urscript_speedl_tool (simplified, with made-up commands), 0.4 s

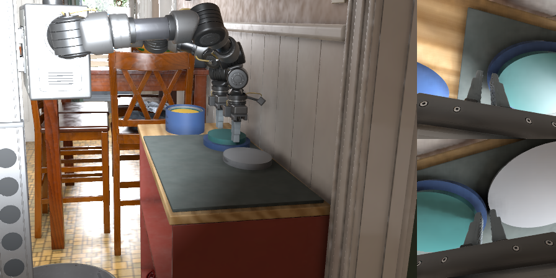R 102 390 1645, 0 100 0, 21 0 -98, 15. L 52 391 1870, 0 100 0, 22 0 -98, 15. Base. Camera 451, 1 23 97, 100 -2 0

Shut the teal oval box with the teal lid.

right: speedl(in_tool([0.000, -0.018, 0.009, 0.00, 0.00, 0.00]), a=5)
right: rq_move(220)
left: speedl(in_tool([-0.001, 0.017, 0.007, 0.00, 0.00, 0.00]), a=5)
left: rq_move(219)
set_base([0.000, 0.000, 0.000])
